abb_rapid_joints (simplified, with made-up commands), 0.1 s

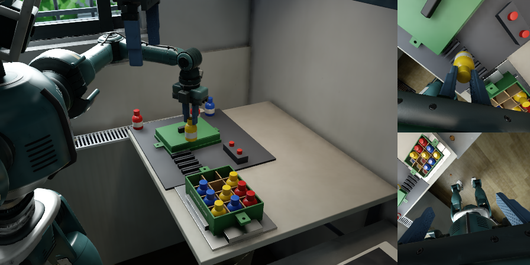R joints 158 6 -118 67 -23 106 -127, 351 -25 1410, 0 0 -100, 0 -100 0, 110. L joints 104 90 -103 114 90 -91 -92, 353 439 1028, 0 1 -100, 90 -44 0, 22. Torso joints 456. Base. Camera 529 -637 1597, -12 86 -49, 99 13 -1
T_ROB_R: MoveAbsJ [158.3,6.2,-118.3,66.9,-22.9,106.4,-127.3], v10, fine, tool0;
T_ROB_R: g_MoveTo 110.0;
T_ROB_L: MoveAbsJ [104.4,90.0,-103.4,113.6,90.1,-91.1,-92.3], v10, fine, tool0;
T_ROB_L: g_MoveTo 22.5;
Set_torso [456.0];
Set_base [0.0,0.0,0.0];

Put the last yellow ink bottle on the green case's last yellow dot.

T_ROB_L: MoveAbsJ [102.8,82.4,-102.9,114.1,91.3,-89.2,-84.5], v400, fine, tool0;
T_ROB_L: g_MoveTo 17.6;
Set_base [-0.2,-0.1,0.0];
